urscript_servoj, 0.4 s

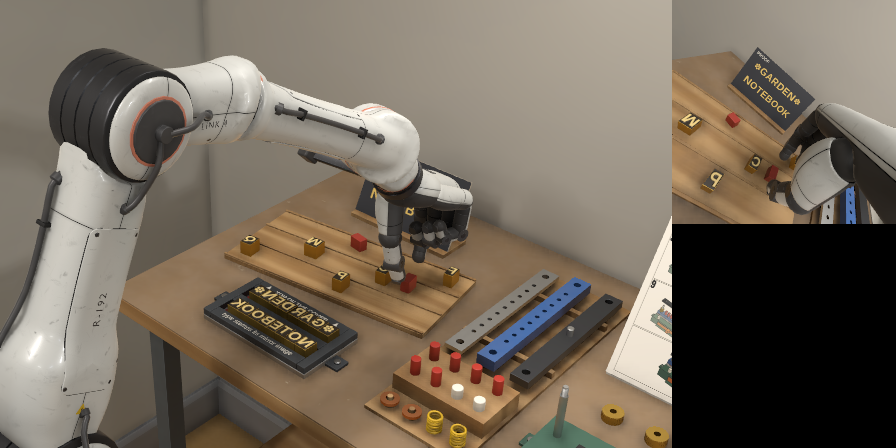R joints 2 15 104 4 26 -21, 709 16 59, 3 0 -100, 100 8 3, 21, tips 21 37 177, 22 96 178, 9 62 105, -14 57 94, -31 55 85. Torso joints 380. Base. Camera -347 -662 870, 68 52 -52, 62 -78 3
servoj([0.0320, 0.2668, 1.8120, 0.0658, 0.4528, -0.3747])
rq_move(216)
set_thumb([0.021, 0.037, 0.177])
set_index([0.022, 0.096, 0.178])
set_middle([0.009, 0.062, 0.105])
set_ring([-0.014, 0.057, 0.094])
set_little([-0.031, 0.055, 0.085])
set_torso([0.380])
set_base([0.000, 0.000, 0.0000])

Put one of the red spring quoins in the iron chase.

servoj([0.0388, 0.2969, 1.8195, 0.1523, 0.4173, -0.4540])
rq_move(232)
set_thumb([0.022, 0.044, 0.177])
set_index([0.022, 0.090, 0.178])
set_ring([-0.014, 0.057, 0.093])
set_little([-0.030, 0.055, 0.085])
set_base([0.000, 0.000, 0.0001])
